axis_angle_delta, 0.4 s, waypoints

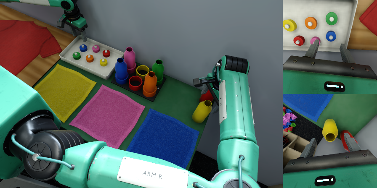R 553 -509 168, 0 1 -100, 64 77 0, 80. L 564 206 106, 0 0 -100, 1 100 0, 60. Base. Camera 76 -476 841, 44 26 -86, 56 -83 4

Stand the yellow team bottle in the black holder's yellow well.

right position: 0.0 0.0 -7.6; rotation: 0.93 -0.36 -0.02 0.8
left position: 0.0 0.0 0.0
base: 0.0 0.0 0.0
